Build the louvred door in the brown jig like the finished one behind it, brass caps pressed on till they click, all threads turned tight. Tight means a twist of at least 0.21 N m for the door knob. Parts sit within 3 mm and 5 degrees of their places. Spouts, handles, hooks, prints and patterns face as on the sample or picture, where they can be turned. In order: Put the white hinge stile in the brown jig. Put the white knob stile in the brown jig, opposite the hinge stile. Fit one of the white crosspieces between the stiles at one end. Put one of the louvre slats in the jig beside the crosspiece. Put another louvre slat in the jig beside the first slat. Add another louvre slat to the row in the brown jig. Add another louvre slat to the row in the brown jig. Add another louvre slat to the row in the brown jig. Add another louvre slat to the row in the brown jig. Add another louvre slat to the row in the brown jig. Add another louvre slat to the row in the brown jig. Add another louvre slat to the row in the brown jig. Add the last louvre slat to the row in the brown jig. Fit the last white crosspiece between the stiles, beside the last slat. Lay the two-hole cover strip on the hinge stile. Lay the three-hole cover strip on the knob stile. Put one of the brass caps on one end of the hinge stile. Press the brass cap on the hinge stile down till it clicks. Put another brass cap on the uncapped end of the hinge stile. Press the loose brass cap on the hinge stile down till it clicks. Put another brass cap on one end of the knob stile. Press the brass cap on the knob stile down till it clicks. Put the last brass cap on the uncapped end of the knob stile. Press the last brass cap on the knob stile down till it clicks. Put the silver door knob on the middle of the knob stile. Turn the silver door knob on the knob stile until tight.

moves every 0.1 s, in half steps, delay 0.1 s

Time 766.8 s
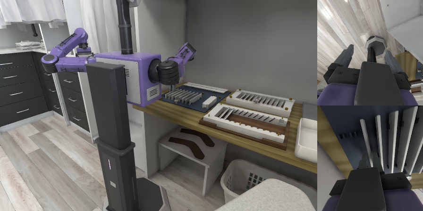C524 R526628599500600500577500436019e541538524 L362567588500600500596500527094e338549516

R500498500500500500481
hold
R500500500
hold
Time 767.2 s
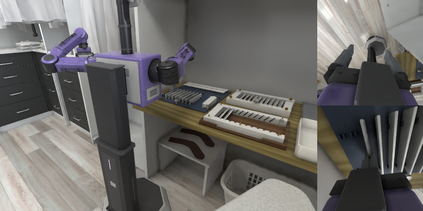C524 R526628599500600500577500436005e541538524 L361567588500600500596500527094e338549516

hold
R500498500
R500484500
R500458498
R505434493502500500500e516462480
R514418483502500502500
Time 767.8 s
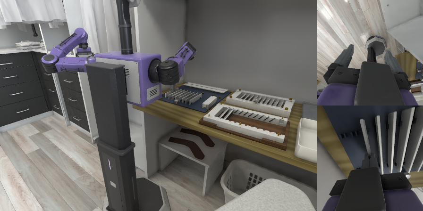C524 R526625599500600500577500436005e541537524 L362567588500600500596500527094e338549516

R531426463504500504500
R551446439507500507500
R567470420509498511500
R582486402509498513500e599462397
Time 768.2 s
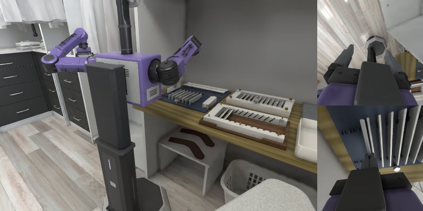C524 R531614593498600503577503436005e547528517 L361567588500600500596500527094e338549516

R587496394509498515500e602476384
R590500387511500515500e599486373
R590502385511500515500e592498365
R590504385511500513500e583508356
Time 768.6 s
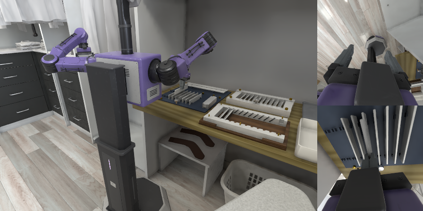C524 R544613577491599509576513437005e563523500 L362567588500600500596500527094e338549516

R588504386511498513500e573520353
R588504386511498513500e561528348
R588504384511498513500e550540345
R590504383511500515500e538550342
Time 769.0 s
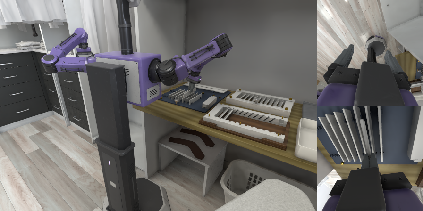C524 R558614559484597516576523439005e575525477 L362567588500600500596500527094e338549516

R590502383511500515500e524558343
R590504383511500513500e510566344
R588502382511498513500e499580352
R588504382511498513500
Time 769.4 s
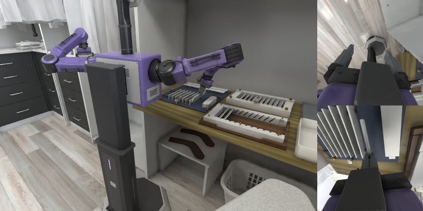C524 R572614541476594523573533441005e580533453 L362567588500600500596500527094e338549516

R586504382511498513500
R586506380511500513500
R586504380509500515500
R585504378509498515500
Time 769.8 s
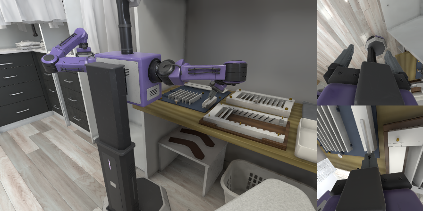C524 R585614523470591529571542444005e577547431 L362567588500600500596500527094e338549516

R585504378509498515500
R585504378511498513500
R585504376511498513500
R585502376511500513500
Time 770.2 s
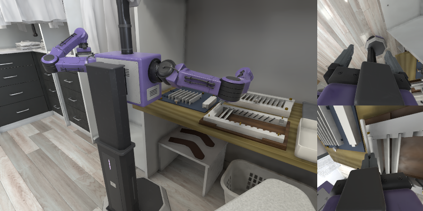C524 R598614505462586535568551447005e570562419 L362567588500600500596500527094e338549516

R581504378509500513500
R576504387509500513500
R564510404507498511500
R546518432505498508500
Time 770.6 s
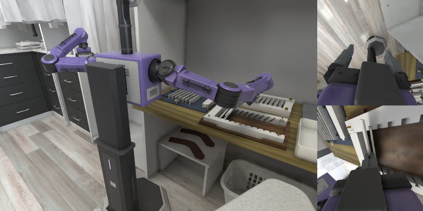C524 R610615487456581540564559451005e567567415 L362567588500600500596500527094e338549516

R528520457
R514516479
hold
hold
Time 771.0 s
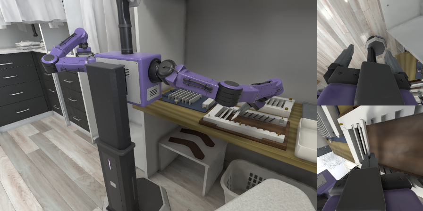C524 R615617480454579541563561452005e567566416 L362567588500600500596500527094e338549516

hold
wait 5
R496504504
R493510507502500500500
R488514505
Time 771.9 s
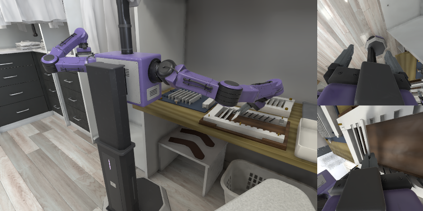C524 R615618480454579541563561452005e567565416 L362567588500600500596500527094e338549516

R488514501
R490512499498500502500
R490514503496498502500
R487522509494496505500
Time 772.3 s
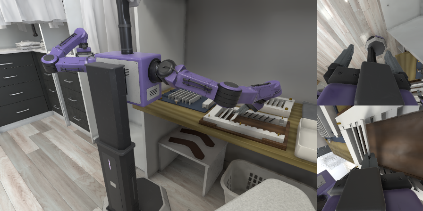C524 R613620481454579541563562452005e567566415 L361567588500600500596500527094e338549516

R484530518494494505500e509494511
R480536520e507500509
R480536520e505502506
R481528516
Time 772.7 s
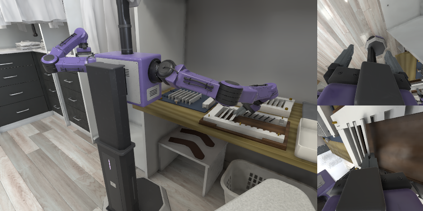C524 R610625484451579537562562452005e568566417 L362567588500600500596500527094e338549516

R487520509
R492512505
R496506502
hold
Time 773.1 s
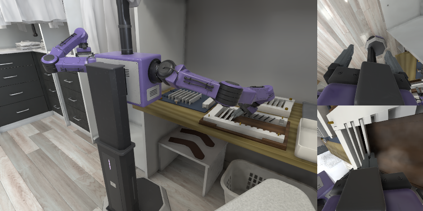C524 R608627485451579537562562452005e568566417 L362567588500600500596500527094e338549516

hold
hold
R500498500500500500514
R504494498
R513476491
